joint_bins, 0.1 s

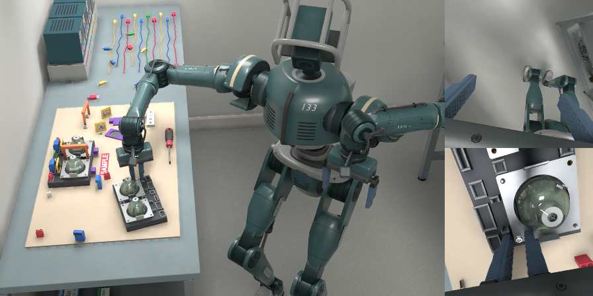R joints 70 74 -74 104 -96 88 -27, 418 -394 51, 0 0 -100, 83 -56 0, 17. L joints -13 127 35 106 130 -95 34, 365 316 323, 0 0 -100, 0 -100 0, 110. Torso joints 378. Base. Camera 1443 740 1339, -63 -48 -61, -60 80 -1

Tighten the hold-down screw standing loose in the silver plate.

127 128 128 128 128 128 87 50 128 128 128 128 128 128 128 255 128 128 128 128
